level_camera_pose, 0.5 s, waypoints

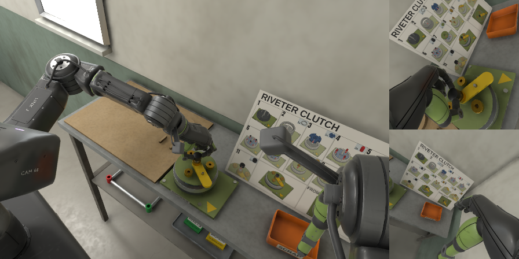R 213 354 183, 0 100 0, 67 0 74, 96, tips 15 -12 123, 21 106 124, 4 106 125, -13 107 122, -28 104 102. L 49 617 503, 0 100 2, -95 1 -30, 11, tips 17 -28 107, 18 -64 108, 6 -45 63, -10 -43 56, -22 -42 51. Base. Camera 736, 5 70 71, 100 -7 0
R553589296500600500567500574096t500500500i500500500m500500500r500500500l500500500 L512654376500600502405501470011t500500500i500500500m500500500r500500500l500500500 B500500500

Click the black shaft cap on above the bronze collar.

L512657376500600502405501470000t500494497i501509496m500501500l501500500
